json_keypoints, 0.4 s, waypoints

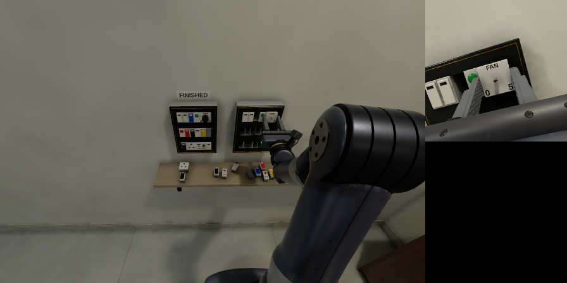R 580 -89 1108, 96 0 27, 0 -100 0, 43. Base. Camera 25 152 1459, 77 -1 -64, -2 -100 0
{"arm": {"points": [464.6, -88.3, 1075.8, 580.2, -57.3, 1108.4, 579.9, -120.4, 1108.2]}, "base": [0.0, 0.0, 0.000]}

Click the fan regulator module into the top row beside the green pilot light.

{"arm": {"points": [465.9, -88.1, 1076.1, 581.5, -49.6, 1109.0, 581.1, -127.8, 1108.8]}, "base": [0.1, 0.0, 0.000]}
